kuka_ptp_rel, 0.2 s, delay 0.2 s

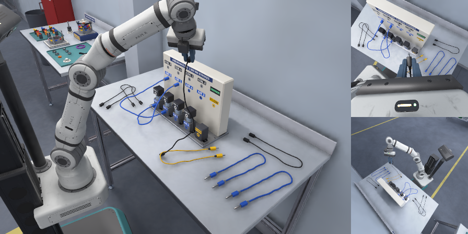R joints 35 18 43 31 111 -66, 516 -183 453, 34 35 -87, 71 -71 -1, 13. Torso joints 372. Base. Camera 84 -912 811, 37 72 -58, 89 -46 0

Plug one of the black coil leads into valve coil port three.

PTP_REL {A1 -0.02, A2 -0.35, A3 1.03, A4 -0.14, A5 -0.58, A6 -0.36}
GRIP(0.5)
SET_torso({t1 19.3})
